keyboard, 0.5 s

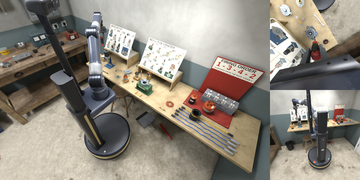R -358 593 1323, -1 100 0, -88 -1 -48, 31. Base. Camera 1771, 0 73 69, 100 0 0

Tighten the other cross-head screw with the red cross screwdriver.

> q57 x9
